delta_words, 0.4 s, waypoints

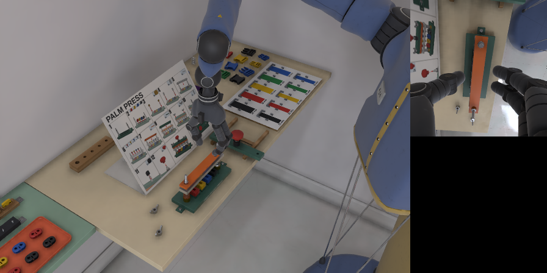R 9 989 1104, 1 100 0, 85 -1 -53, 46, tips 0 -35 176, 15 33 178, -15 34 178. Camera 1156, 0 65 76, 100 0 0

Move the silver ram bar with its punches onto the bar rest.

R left 18 down 48 near 27 cw 3 open 1t500500500i500501500m500499500
